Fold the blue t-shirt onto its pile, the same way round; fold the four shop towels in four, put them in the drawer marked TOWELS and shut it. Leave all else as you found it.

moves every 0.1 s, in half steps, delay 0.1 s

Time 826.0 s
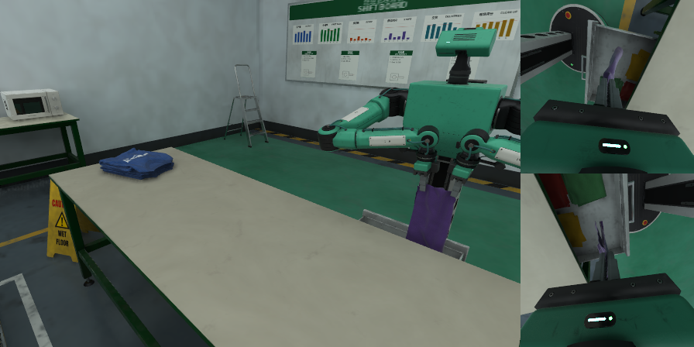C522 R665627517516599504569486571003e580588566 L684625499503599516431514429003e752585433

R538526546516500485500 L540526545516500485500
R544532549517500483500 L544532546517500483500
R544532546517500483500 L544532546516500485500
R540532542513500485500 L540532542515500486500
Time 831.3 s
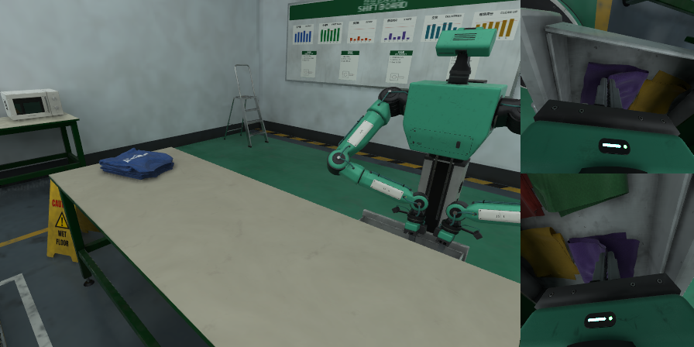C522 R668701520497599485569513572003e594620576 L688700503484599496432486428003e764616450

R515522519512500489500 L515520519512502489500
R512518516509500492500 L512516516509502492500
R510512510506500494500 L510512510506500494500
L506506506
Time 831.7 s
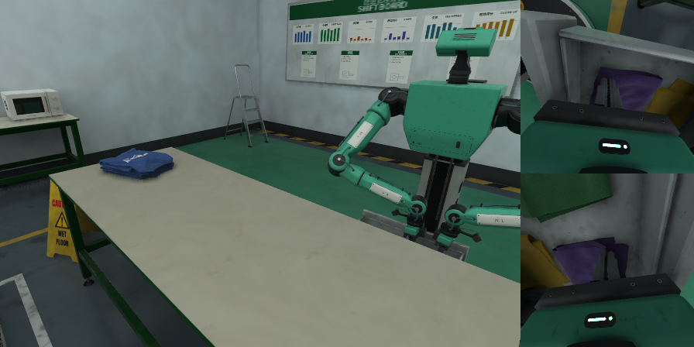C522 R671705523504600492569504572003e595622577 L691704506490599503431496428003e763617450

L501502501501500499500
L499498501
R500500503
L500498503
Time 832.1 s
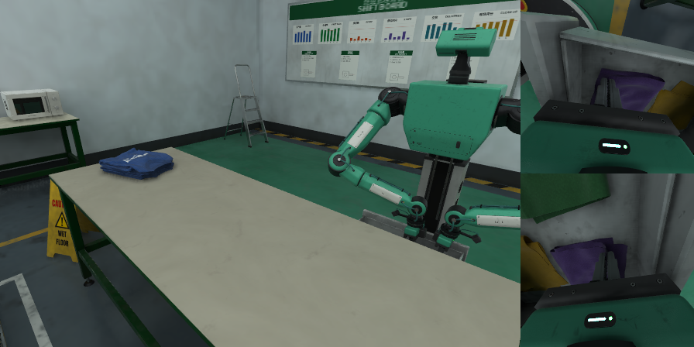C522 R671705523504600492569504572003e596622577 L691704506491599504431496428003e763617450

hold
hold
hold
R500500503
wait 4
R503496503501500499510 L503498503501500499510
R504494504504500496511 L504498504504500496512
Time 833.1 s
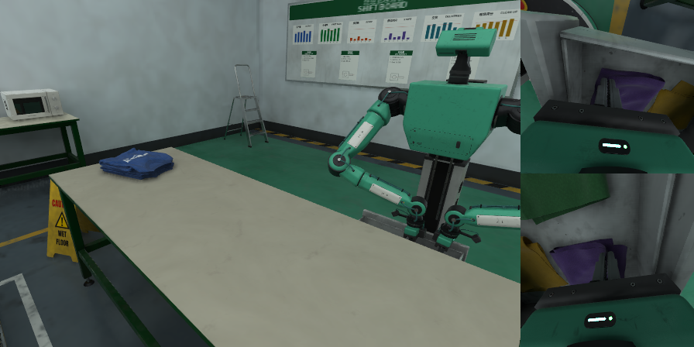C522 R671705523504600492569503572014e596622577 L691704507491600505431497428015e763617450

R506494506504500496500 L506496506504500496500
R504496507504500496508 L504496507504500496507
R504496507504500496500 L504496507503500494500
R506494506504500496500 L504498507503500494500
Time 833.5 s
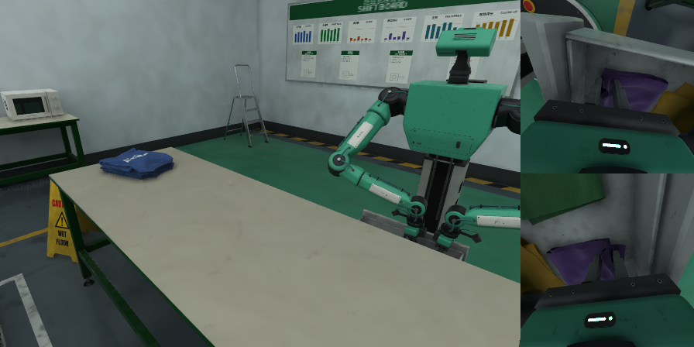C522 R672704524507600496569498572022e595622577 L692704507495600507431502428022e762617450

R510494510504500496500 L510496510504500496500
R515492516503500494500e496496498 L515492516504500496500
R515482519503500494500e496494498 L517482517504500496500e500492494
R514472517 L517474517e500488492
